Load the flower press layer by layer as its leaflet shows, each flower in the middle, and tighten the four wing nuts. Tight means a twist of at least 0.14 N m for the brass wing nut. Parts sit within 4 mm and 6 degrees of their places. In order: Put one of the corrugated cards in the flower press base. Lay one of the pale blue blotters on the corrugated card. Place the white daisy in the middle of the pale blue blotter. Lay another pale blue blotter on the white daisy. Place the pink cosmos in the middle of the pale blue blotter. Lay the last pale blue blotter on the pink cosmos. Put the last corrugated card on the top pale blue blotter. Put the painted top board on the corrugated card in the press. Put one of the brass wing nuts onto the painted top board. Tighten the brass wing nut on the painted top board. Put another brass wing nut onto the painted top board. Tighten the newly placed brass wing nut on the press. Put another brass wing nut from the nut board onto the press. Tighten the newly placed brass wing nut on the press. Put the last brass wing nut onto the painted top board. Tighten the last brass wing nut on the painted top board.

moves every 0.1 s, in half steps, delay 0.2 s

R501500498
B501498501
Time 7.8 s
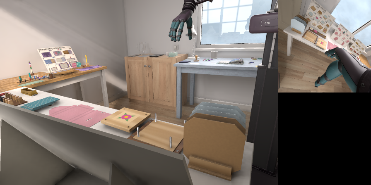C518 R554505470500600500427500432096t515488623i521606624m504606625r487607622l472604602e628385489

B504491504
R500500500 B508482509
B512473513
B516464517
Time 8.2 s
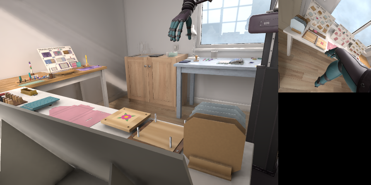C518 R551505470500600500428500431096t515488623i521606624m504606625r487607622l472604602e624385490

B519457521
B522451525
B525446527
B527441529
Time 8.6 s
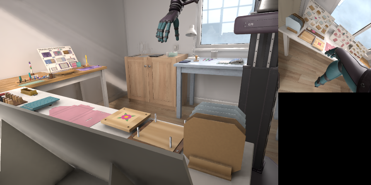C518 R533505471500600500432500427096t515488623i521606624m504606625r487607622l472604602e604385495

B529438530
B530437531
B530437531
B528438531
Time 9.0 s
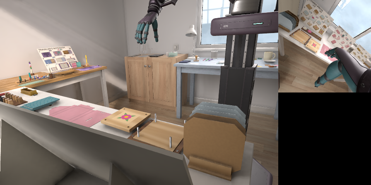C518 R506505469500600500439500421096t515488623i521606624m504606625r487607622l472604602e575385499

R503498499 B527441530
B526444528
B524449525
B520455522
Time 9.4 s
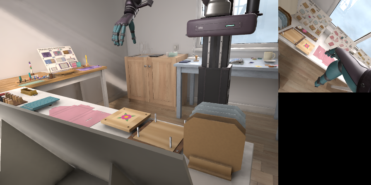C518 R482505466500600500445500416096t515488623i521606624m504606625r487607622l472604602e552385501

B517462519
B514469515
B510478511
B506487506
